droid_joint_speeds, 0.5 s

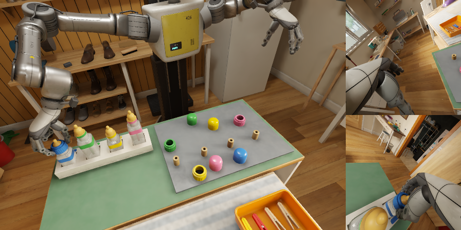R joints 102 108 -117 94 -111 63 -100, 484 -685 959, 0 0 -100, 38 -92 0, 40, tips 14 23 134, 26 79 135, 6 79 135, -11 46 60. L joints 79 77 -57 143 71 -98 98, 530 241 1096, 0 0 -100, -96 -29 0, 104, tips 9 10 133, 25 -112 135, 7 -113 135, -11 -113 131. Torso joints 666. Base. Camera 1024 -445 1413, -70 26 -66, 42 90 -9

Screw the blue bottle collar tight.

[-0.04, -0.57, -0.20, -0.66, 0.60, 0.87, 1.44, 0.76, 0.000, 0.000, 0.000, 0.000, 0.000, 0.000, 0.000, 0.000, 0.000, 0.000, 0.000, 0.000, 0.00, 0.00, 0.00, 0.01, 0.01, 0.00, 0.00, 0.00, 0.000, 0.000, 0.000, 0.000, 0.000, 0.000, 0.000, 0.000, 0.000, 0.000, 0.000, 0.000, -0.001, 0.000, 0.000, 0.000]
